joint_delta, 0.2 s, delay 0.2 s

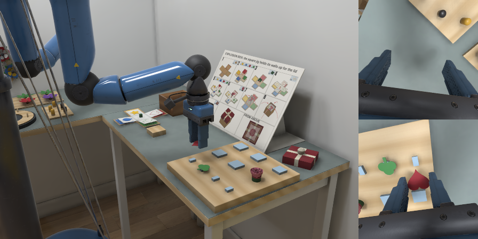R joints 38 -8 111 0 -103 -23, 320 -404 85, 0 -1 -100, 26 97 -1, 39. L joints 29 -4 115 0 -111 -15, 361 374 128, 0 0 -100, -25 97 0, 94. Torso joints 752. Base. Camera -368 -1041 533, 64 67 -37, 71 -70 -3

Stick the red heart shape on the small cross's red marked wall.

R292491507505501710497 L500500500500500500500 B500500500
